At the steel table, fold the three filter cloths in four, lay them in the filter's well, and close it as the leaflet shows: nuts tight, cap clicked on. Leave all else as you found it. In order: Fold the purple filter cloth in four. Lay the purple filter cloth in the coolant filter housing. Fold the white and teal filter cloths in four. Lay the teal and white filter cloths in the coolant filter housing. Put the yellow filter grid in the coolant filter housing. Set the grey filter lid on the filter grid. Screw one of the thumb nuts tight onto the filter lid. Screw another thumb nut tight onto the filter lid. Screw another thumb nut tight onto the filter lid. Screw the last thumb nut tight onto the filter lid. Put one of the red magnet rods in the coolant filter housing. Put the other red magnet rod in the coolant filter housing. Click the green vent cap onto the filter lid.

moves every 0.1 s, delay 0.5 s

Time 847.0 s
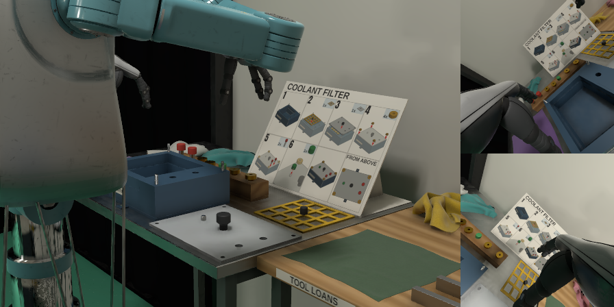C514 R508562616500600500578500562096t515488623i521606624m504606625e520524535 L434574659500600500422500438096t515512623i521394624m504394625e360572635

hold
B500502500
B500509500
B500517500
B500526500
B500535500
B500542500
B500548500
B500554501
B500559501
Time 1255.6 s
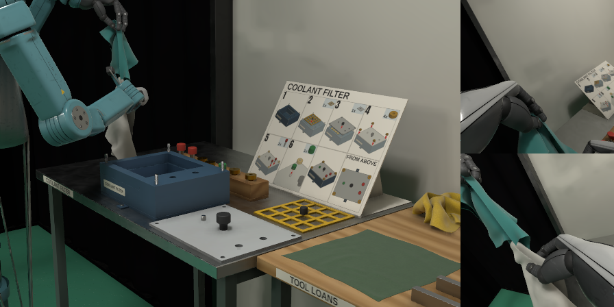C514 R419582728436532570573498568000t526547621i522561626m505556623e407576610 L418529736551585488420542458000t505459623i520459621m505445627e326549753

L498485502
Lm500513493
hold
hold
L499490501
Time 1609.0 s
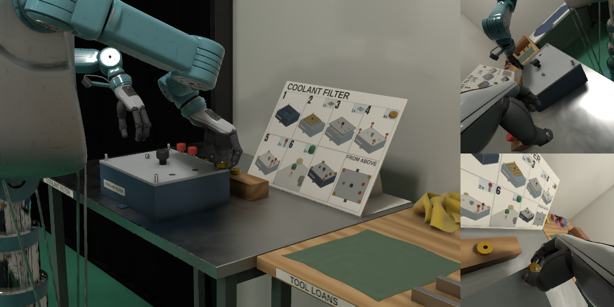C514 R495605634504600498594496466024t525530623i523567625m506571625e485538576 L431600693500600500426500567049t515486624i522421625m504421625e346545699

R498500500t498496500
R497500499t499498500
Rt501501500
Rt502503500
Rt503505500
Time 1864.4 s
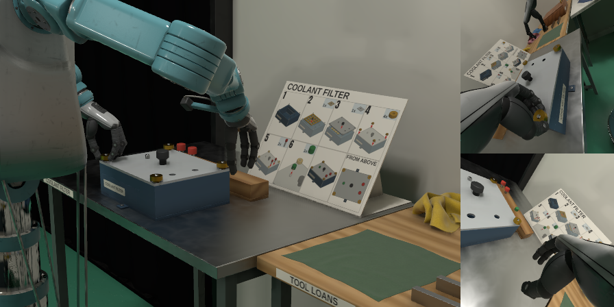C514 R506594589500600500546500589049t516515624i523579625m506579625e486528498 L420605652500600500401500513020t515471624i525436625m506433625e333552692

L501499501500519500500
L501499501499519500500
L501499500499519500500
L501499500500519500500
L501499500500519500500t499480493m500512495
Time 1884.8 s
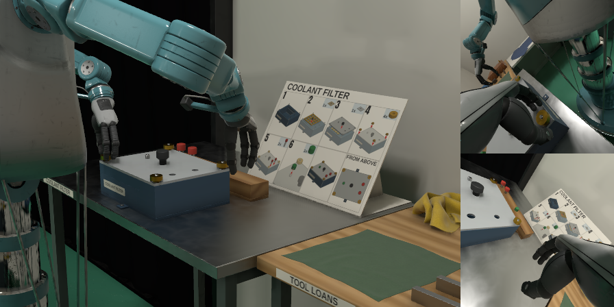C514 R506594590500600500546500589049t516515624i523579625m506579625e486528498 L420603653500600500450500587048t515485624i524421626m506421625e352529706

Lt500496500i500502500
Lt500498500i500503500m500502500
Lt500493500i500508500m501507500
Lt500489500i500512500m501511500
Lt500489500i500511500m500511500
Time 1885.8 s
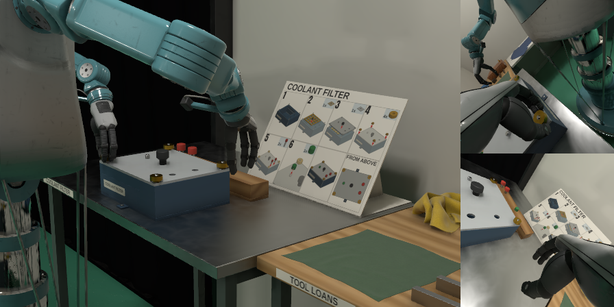C514 R506594590500600500546500589049t516515624i523579625m506579625e486528498 L420605652500600500450500587027t515474625i524433625m507431625e351530705

L500500500i498513496
Li498513496m500515495
Lt502473490
Lt502474490i498512496m500514495
L501500501500501500500t501477492i499510497m500512495
L500500501500507500500t501479493i499509497
L499500501500513500500t501480494i499508498m500511496
L499500501500511500500t500482494m499510496e509497501
Lt499483495i498507498
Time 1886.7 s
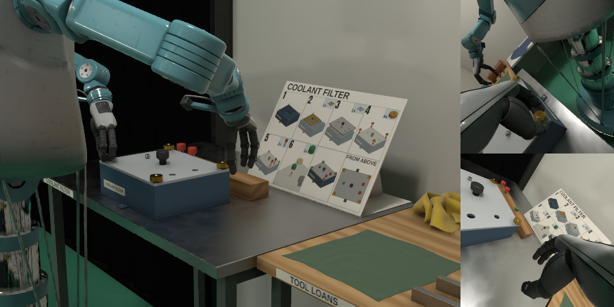C514 R506594590500600500546500589049t516515624i523579625m506579625e486528498 L419605652500600500450500587019t516471624i523438625m506434625e351530705

Lt498484495
Lt497485495
L500501501500501501500m501509496
L499501501500508501500
L499500501500514500500
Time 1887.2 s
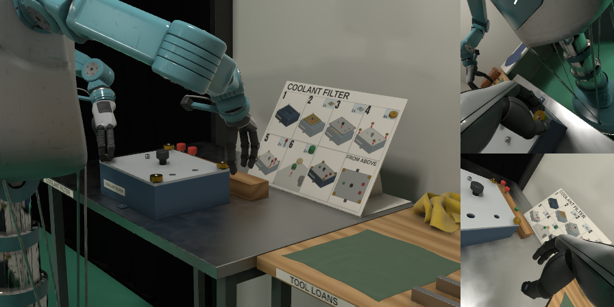C514 R507594590500600500546500589049t516515624i523579625m506579625e486528498 L419605652501600500462500592019t517470624i524438625m506434625e354530705

L500500501500511500500t497483495i499509497m500511496
Lt497482494m500512496
Lt496481494i499510497
Lt495481494
L499500501500502500500t495482494
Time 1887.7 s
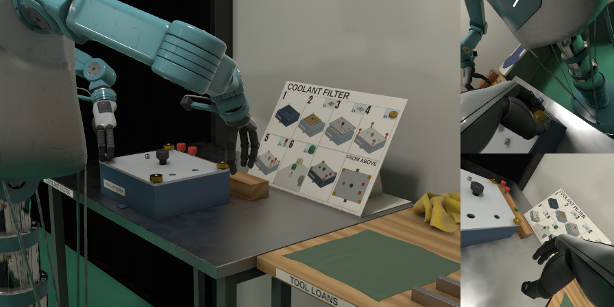C514 R506594590500600500546500589049t516515624i523579625m506579625e486528498 L419605652500600500466500594020t517470624i523437625m506433625e355530706

L499500501500508500500
L500500501500514500500t494484494i498509497
L501500502500511499500i499506498
Lt495486495i499503499
L503499501
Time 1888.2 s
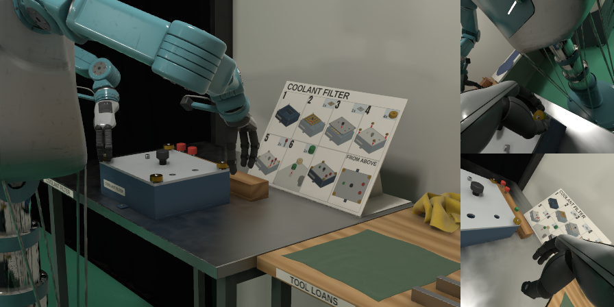C514 R506594590500600500546500589049t516515624i523579625m506579625e486528498 L419605652500600500475500597019t518469624i524437625m505433625e357530705

Lt494487496
Lt495490497i500502499m500509497
Lt498497499i500501500m500503499
Lt500501500i500499500m500499500
Lm500499500
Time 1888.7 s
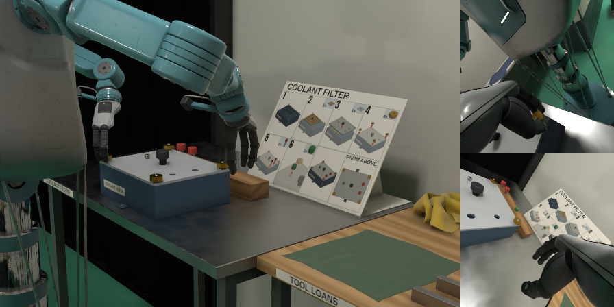C514 R506594590500600500546500589049t516515624i523579625m506579625e486528498 L418605653500600499489501599017t517468624i523440625m506433625e359531705

Lt499502500i500498500m500499500
Lt499502500i500498500m500498500
Lt499506500i500493500m500495500
Lt498514500i500484500m500488499
Li500482499m500491499
Li500488500m500496500
Li500497500
hold
L500500500500499500500i500502501
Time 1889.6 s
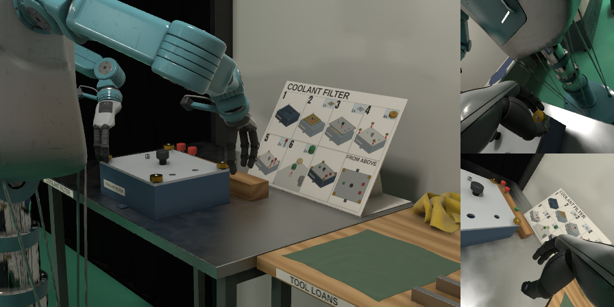C514 R506594590500600500546500589049t516515624i523579625m506579625e486528498 L419605653500600500489500599028t517474624i524434625m506427626e360531705

L500499500500492500500
L501498499500485500500i500501500
L501498499500482500500
L501498499500481500500
L501497500500481500500
L501497500500483500500e491494502
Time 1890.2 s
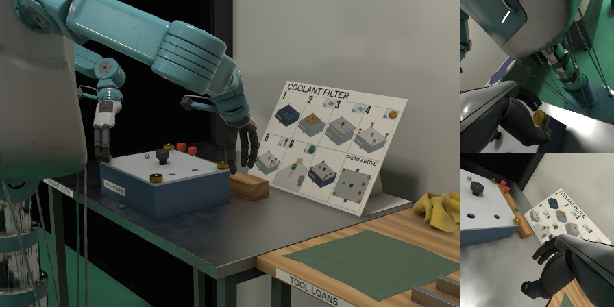C514 R506594590500600500546500589049t516515624i523579625m506579625e486528498 L419605653500600500489500599049t515485624i524421625m506421626e360531705

L501499500500489500500
hold
hold
L500499500
L500498500500499500500t500498500i500502500m501503499
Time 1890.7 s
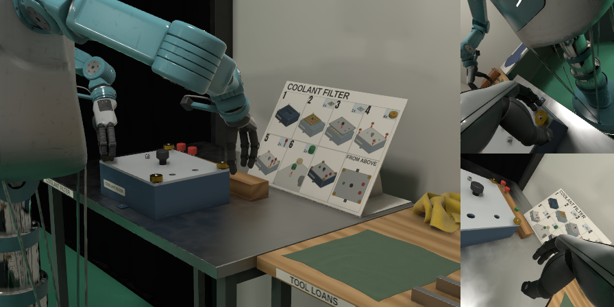C514 R506594590500600500546500589049t516515624i523579625m506579625e486528498 L420603653500600500458500591048t515485624i524422625m506421626e353530706

L500494500500495500500t500496500
L501489501500491500500t500498501m500502500
L502488502500489500500t500495500i500502500m500502500
L503489503500488500500t499500500i500501500m500500501
L508491507500486500500
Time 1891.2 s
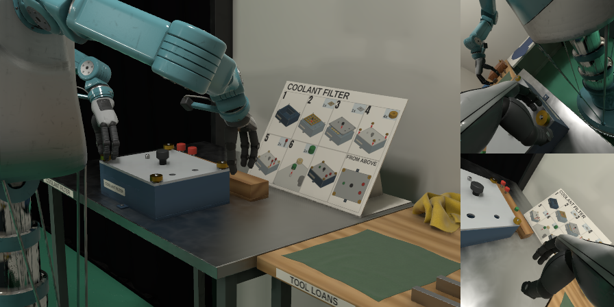C514 R506594590500600500546500589049t516515624i523579625m506579625e486528498 L420603652500600500450500586048t515485624i524422625m506421626e352528706

L514492511500484500500t500502500i500499500m500499500
L521493517500483500500
L527494523500483500500
L531495525500483500500
L532497526500483500500
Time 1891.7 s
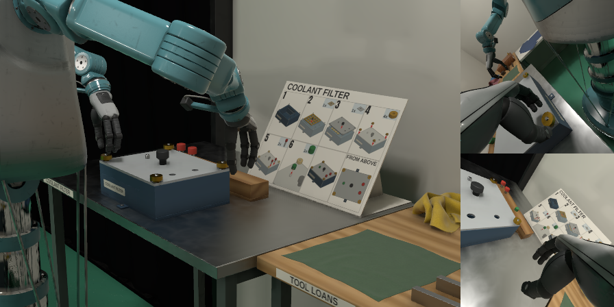C514 R506594590500600500546500589049t516515624i523579625m506579625e486528498 L421598653500600500437500577041t515481624i524424625m506424625e349526707

L532499527500483500500
L532500527501483500500e517500499
L532500528501484499500
L534500530501484499500
L534501530500483500500
